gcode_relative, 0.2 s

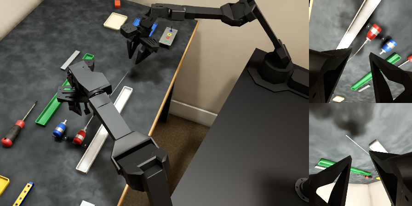R 550 -87 103, 14 42 -90, -94 34 1, 37. L 523 228 132, 3 -8 -100, 85 53 -2, 37. Camera 110 653 924, 25 -57 -78, -86 -50 9

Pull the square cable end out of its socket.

T1 G91 G1 X11.0 Y-1.3 Z-16.4 A1.8 B-2.1 C7.4 S33.2
T2 G91 G1 X7.3 Y-6.6 Z-15.5 A-0.7 B-0.7 C-5.9 S33.2
